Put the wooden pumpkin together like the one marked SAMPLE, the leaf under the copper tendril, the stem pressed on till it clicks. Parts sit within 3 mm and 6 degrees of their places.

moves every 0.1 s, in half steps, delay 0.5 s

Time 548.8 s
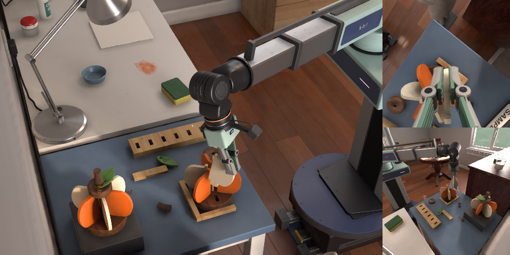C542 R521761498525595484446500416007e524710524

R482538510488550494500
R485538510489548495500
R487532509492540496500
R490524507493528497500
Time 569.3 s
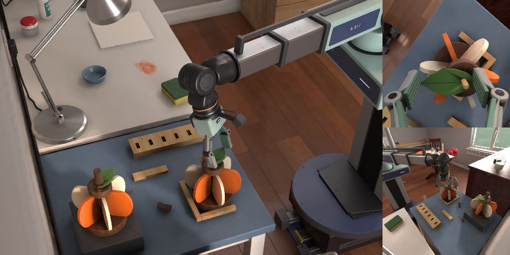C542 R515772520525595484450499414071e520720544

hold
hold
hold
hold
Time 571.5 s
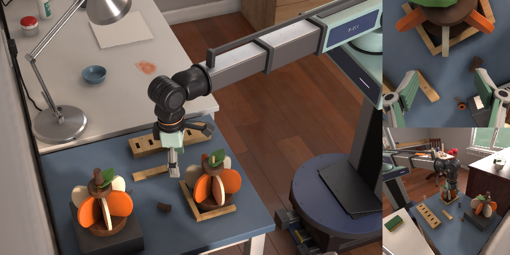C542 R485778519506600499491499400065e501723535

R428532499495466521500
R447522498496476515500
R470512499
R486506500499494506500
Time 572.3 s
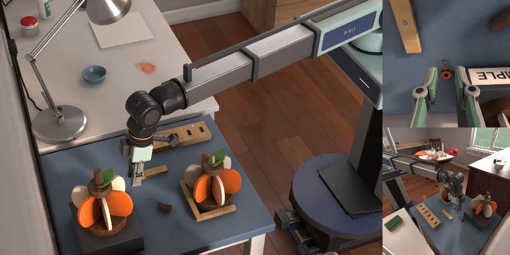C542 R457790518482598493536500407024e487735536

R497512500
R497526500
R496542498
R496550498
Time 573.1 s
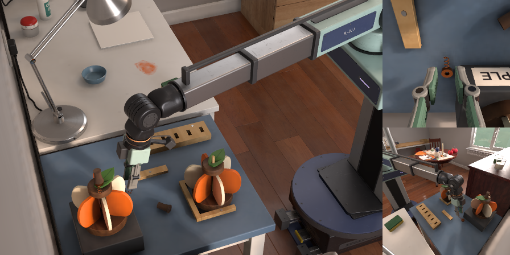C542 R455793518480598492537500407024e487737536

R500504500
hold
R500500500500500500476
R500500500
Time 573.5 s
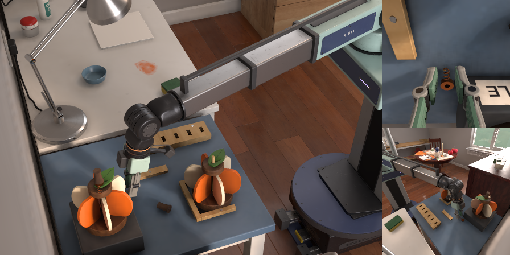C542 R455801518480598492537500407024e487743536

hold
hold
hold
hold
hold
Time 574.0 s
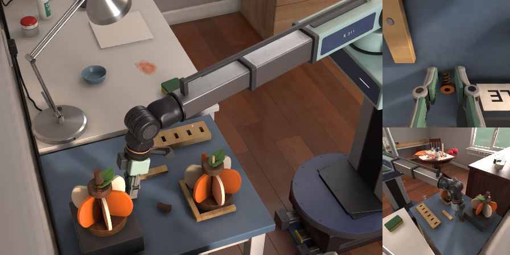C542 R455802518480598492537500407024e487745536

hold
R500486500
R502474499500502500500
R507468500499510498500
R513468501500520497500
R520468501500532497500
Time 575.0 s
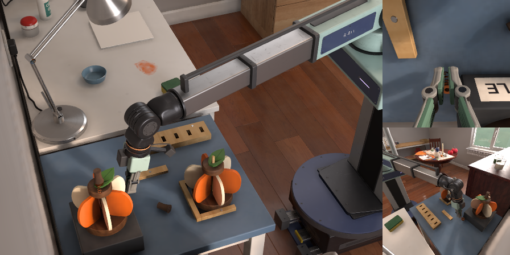C542 R455798518480598493535500406006e487742536

R539460497499550498500
R542460497500550497500
R544460494502550499500
R546460492500552500500
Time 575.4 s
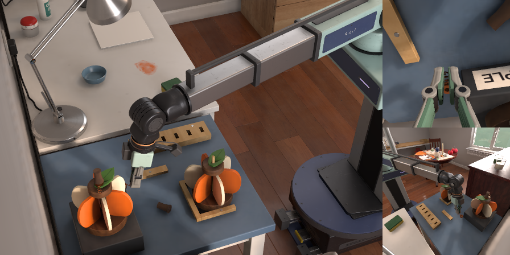C542 R460792518480598498510500401006e491736534

R549460493500552500500
R550460492500552500500
R554460489499550498500
R557460487500550500500
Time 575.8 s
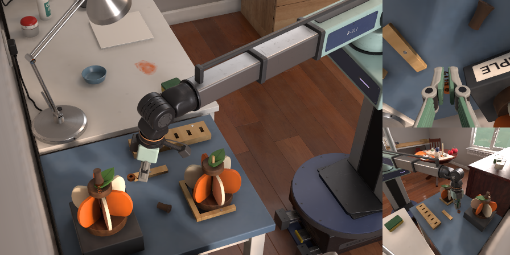C542 R466786517481598503483500401006e497730531

R559462486500550500500
R563464485500550500500
R566462483500550500500
R569462481500550500500
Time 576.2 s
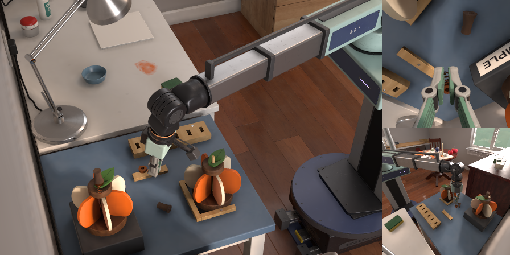C542 R473780516483598508459500409006e502726528

R572464481502550499500
R574466480502552499500
R574466480503552500500
R573466478501552502500
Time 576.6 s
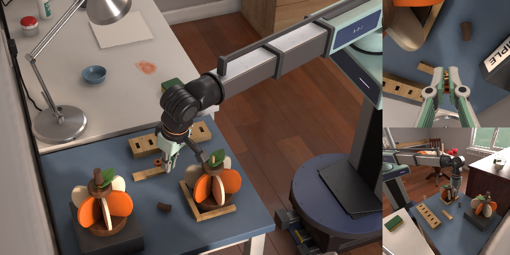C542 R483774514485598512436500423006e509721524

R573468478501550502500
R569474481500550500500
R566480483502546499500
R552490488502538499500
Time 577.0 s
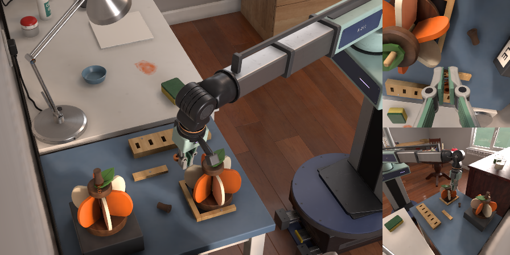C542 R494768511489598516417500444006e517716520

R538498491502528499500
R521502495500518500500
hold
hold
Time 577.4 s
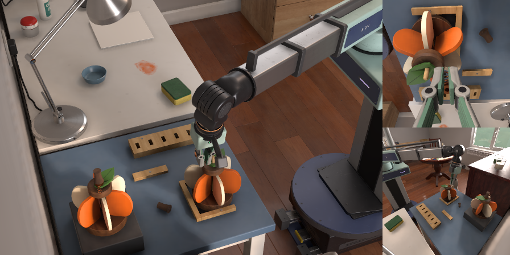C542 R506763508493598519405500469006e525712516

hold
hold
R498502501
R498504501502502499500
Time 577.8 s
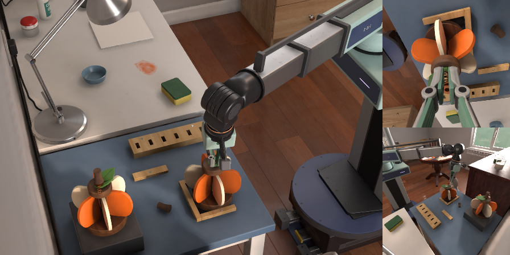C542 R512763506497598520401500484006e529711514

R498508501
R500512500
R500518500
R500522500
R500526500
R500526500
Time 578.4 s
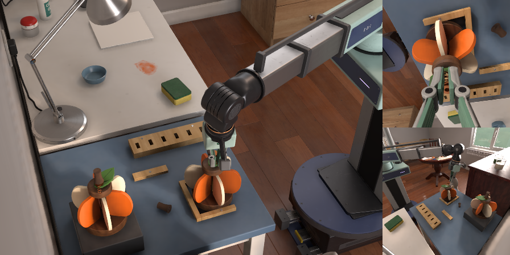C542 R512763507497598520401500485006e530711514

R500522500
R500516500
hold
hold
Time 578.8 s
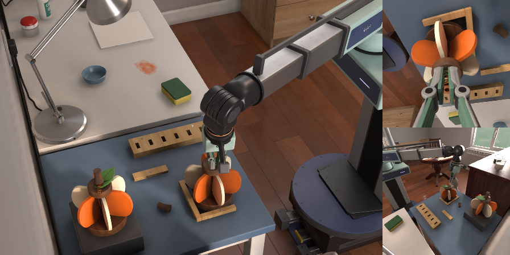C542 R512766507498598521401501486006e529714513

hold
R500502500500500500518
hold
hold
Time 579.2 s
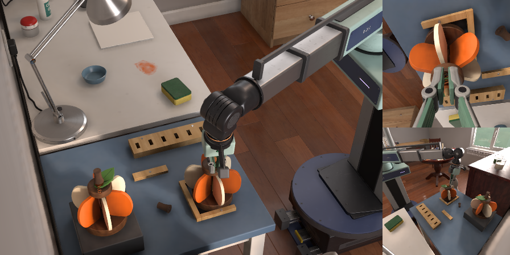C542 R512769507498598521401501486006e529716513

hold
hold
hold
R500486500
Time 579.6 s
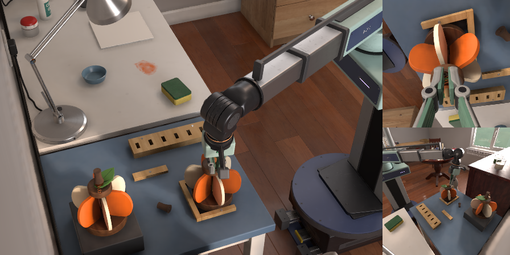C542 R512770507498598521401501486009e529717513

R500474497
R500458493494496499500
R500448486489488498500
R498440480481480497500
R494436475472472495500
R488440472468468493500
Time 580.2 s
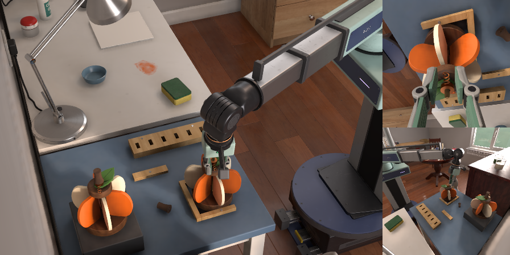C542 R512769507498598521401501486024e529717513

R482452474467466491500
R473470475468466488500
R465490481466466487514
R454514486467466484500
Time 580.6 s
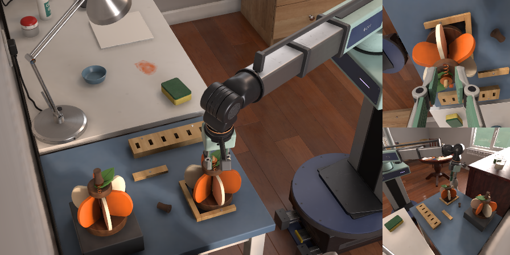C542 R512762505498599516402501481024e529710514

R445536492469466483500
R434556497469466483500
R431570502470466482500
R430576508471466479500
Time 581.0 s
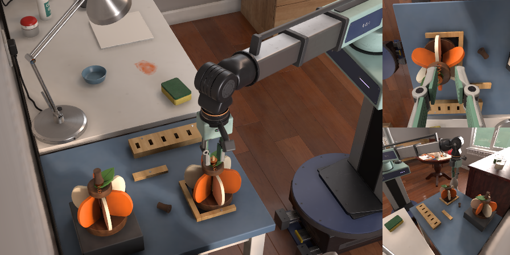C542 R509753500502600497408500462024e523702521

R432582511472466478500
R434582514472466478500
R435580516474466477500
R438580519476466476500
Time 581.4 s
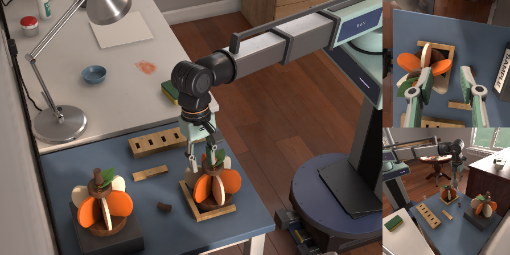C542 R501758499512598483415501447038e513706525

R438580519476468473500
R442578521479468473500
R444574522482470474500
R455560519485474479500
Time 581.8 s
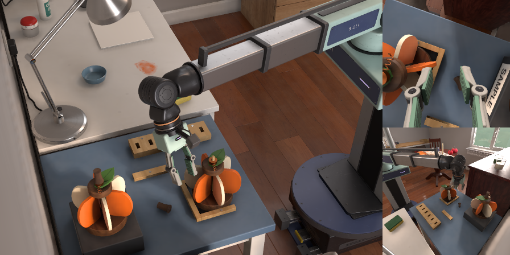C542 R490770500527592472427501432038e495720531

R466542514489480484500
R481526508
hold
hold
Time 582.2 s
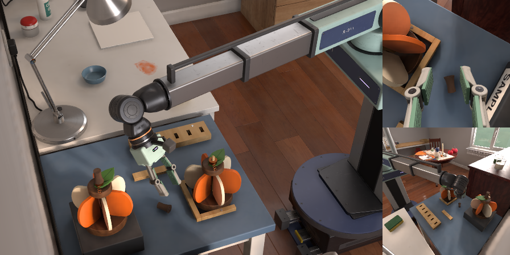C542 R481783503546583467441500420038e476736535

hold
hold
R502510499
R505522497
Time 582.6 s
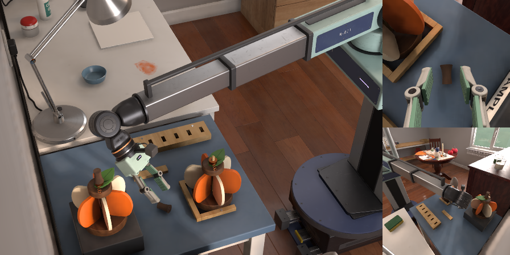C542 R474791505558575467451500413038e463747537

R508538497
R509548496
R509548496
R508540494
R505526497
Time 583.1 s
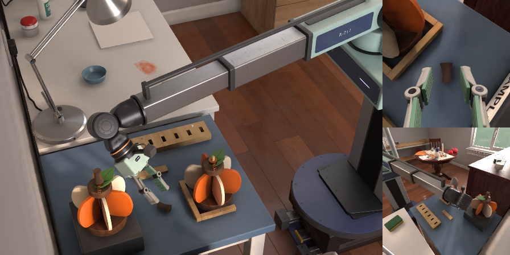C542 R474792505558574468452500413038e462748537

hold
R500506500
hold
R500500500500500500462
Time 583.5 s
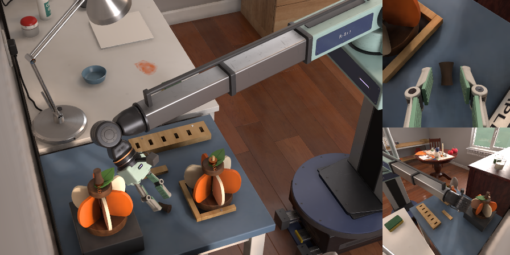C542 R476800505558574468451500413038e464755536

R500500500
hold
hold
hold
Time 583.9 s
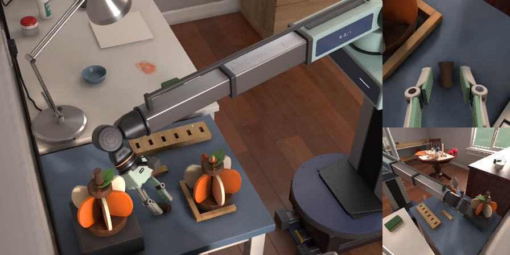C542 R476802504558575468451500413038e464757536

hold
hold
hold
R500488500
R500476500
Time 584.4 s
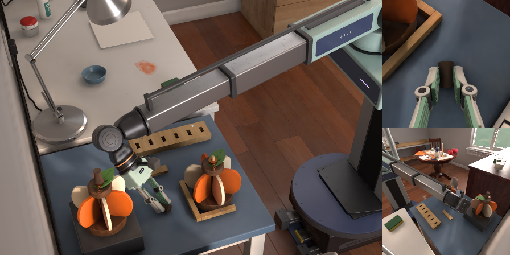C542 R476802504558574468452500413019e464757536

R501468502502496503500
R504468502507492510500
R509466503511486519500
R516460506515482529500
R522456507515478536500
R526454509517476539500
R528454509516476540500
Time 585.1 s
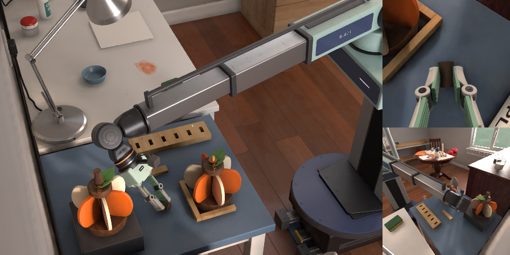C542 R476798505558575468452500412019e465753535

R531454510514476541500
R532454512513476542500
R532454512513476542500
R532452512511476544500
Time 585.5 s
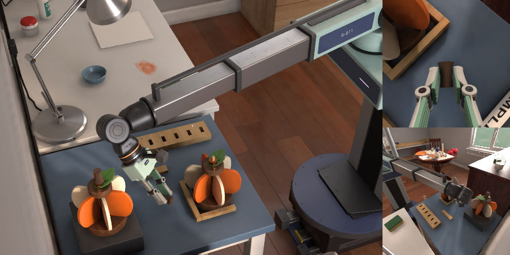C542 R478793505550584478459500409019e470744532

R532452512509476545500
R534452510509474545500
R534452510506474544500
R534454510505474545500
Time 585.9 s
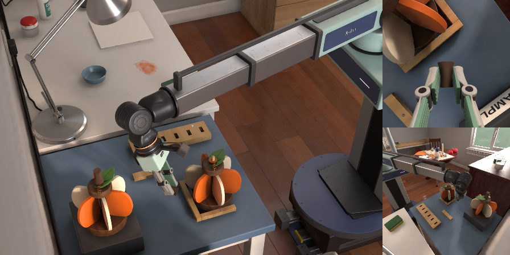C542 R483786507532594490472500404019e484733527

R534454510502476545500
R534456510502476545500
R536458509499476544500
R536460509499476544500
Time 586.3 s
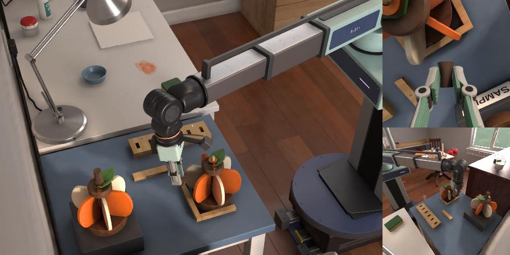C542 R488778509509600498485500401019e502723526

R536462509496474544500
R537466511496474544500
R537468511494474543500
R537472511492474545500
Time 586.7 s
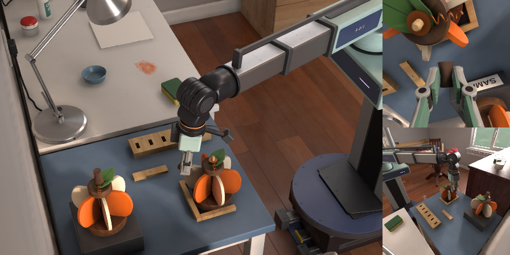C542 R494770510482598500501500400019e524717528

R537474511489474544500
R540480511488474542500
R540486511488474542500
R539496514487474541500
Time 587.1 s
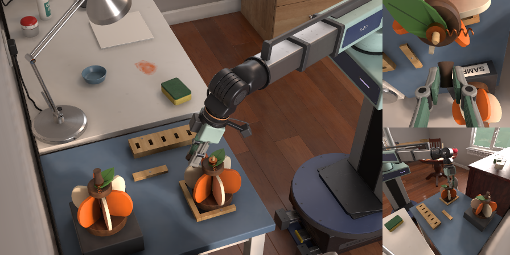C542 R499765512462592495513500401019e537716533

R538502513487476538500
R532506512487480531500
R526508509490484521500
R516506506494490512500
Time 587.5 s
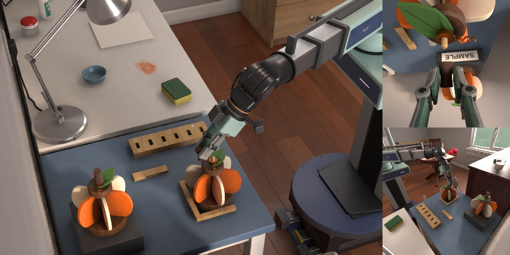C542 R505761514443580484527500404019e554718542

hold
R503502500
hold
hold
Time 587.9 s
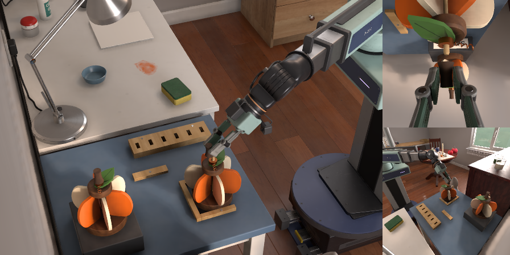C542 R511760516430565470539500408019e566725552

hold
R500506500
R500510500
R500516500
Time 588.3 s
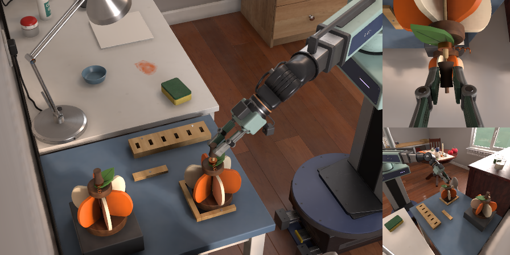C542 R513761516428561466543500410019e569728555

R500518500
R500518500
R500516500
R500512500
hold
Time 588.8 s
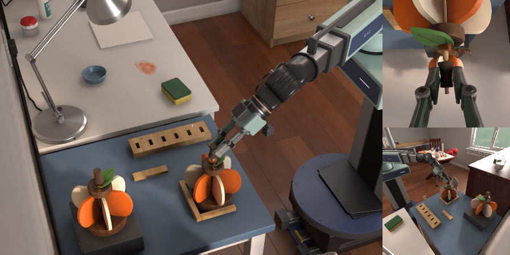C542 R513762516428561465543500410019e569729555

hold
hold
hold
R498504501
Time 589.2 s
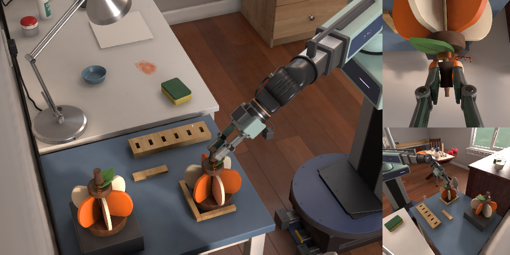C542 R513765516428561466543500410019e569731555

R497510500
R494514499
R493518497500500500500
R493522497
R492524496
hold
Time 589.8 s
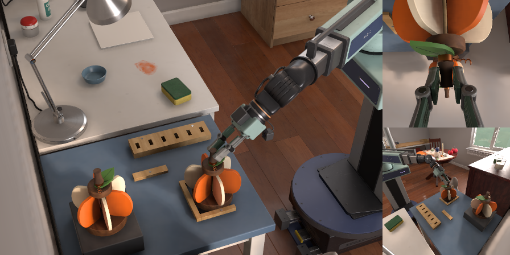C542 R513765516428560465543500410019e569732555

hold
R491522497
hold
R492516496
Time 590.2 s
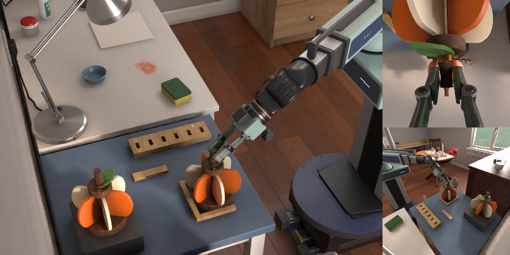C542 R513766516427559465544500410019e569733556

R493512497
R493506497
R496500498
R497496500
R500494500
R500492500
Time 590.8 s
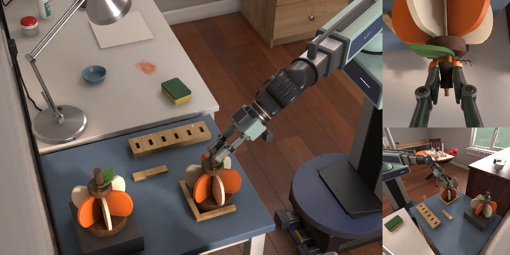C542 R513766516427559464544500410019e570734556

hold
hold
hold
hold
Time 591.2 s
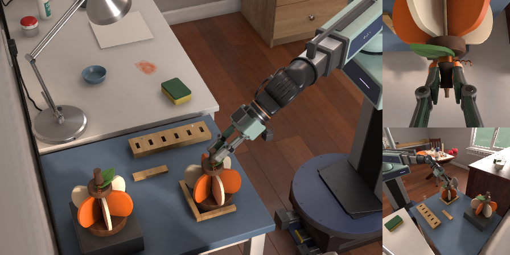C542 R512766516428560465543500410018e569732556

R501500502
R501502502
R501504502
R500504500
R500504500
R500504500
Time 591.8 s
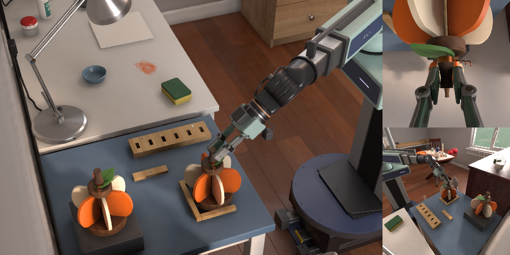C542 R512765516428561465543500410018e569732555

hold
hold
hold
R499502498500500500519
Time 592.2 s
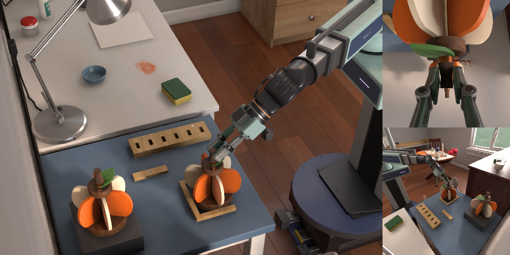C542 R512766516428560465543500410018e569732556

hold
hold
R498502501
hold
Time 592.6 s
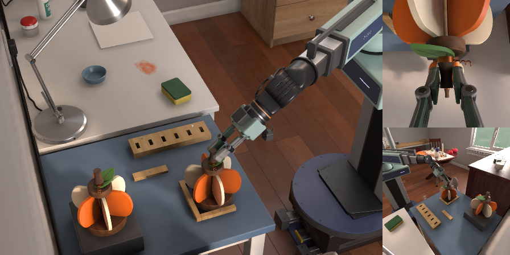C542 R513766516428560465543500410018e569732556

hold
hold
hold
R500488500
R503476500
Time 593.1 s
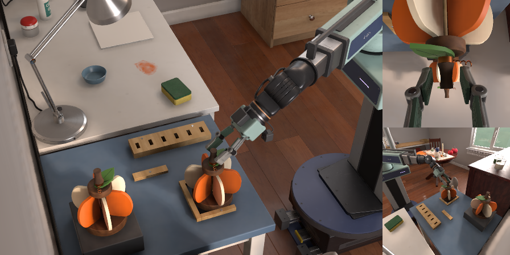C542 R512766516428560465543500410038e569733555

R511460505
R525448512500500500540
R548430523500500500540
R570418534500500500540
R584412539500500500540
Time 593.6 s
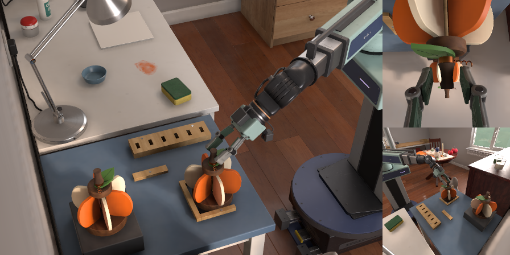C542 R513766517428560465543500410038e569732556

R586414540500500500540
R572428533500500500519
R552448525
R529470514
